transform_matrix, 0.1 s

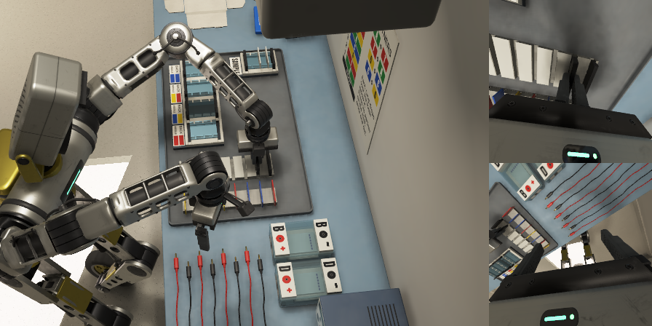R 490 -44 332, 0 0 -100, 0 -100 0, 110. L 487 335 49, 0 0 -100, 92 38 0, 7. Base. Camera 748 -671 1559, -16 54 -83, 96 29 0
right matrix: 1.000 0.000 0.000 0.490 0.000 -1.000 0.000 -0.044 0.000 0.000 -1.000 0.332; gripper: 0.110
left matrix: -0.385 0.923 0.003 0.487 0.923 0.385 0.001 0.335 0.000 0.003 -1.000 0.049; gripper: 0.007
base: 0.000 0.000 0.000

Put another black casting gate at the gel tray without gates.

right matrix: 1.000 0.000 0.001 0.490 0.000 -1.000 0.000 -0.044 0.001 0.000 -1.000 0.332
left matrix: -0.385 0.923 0.003 0.472 0.923 0.385 0.000 0.338 -0.001 0.003 -1.000 0.086; gripper: 0.006
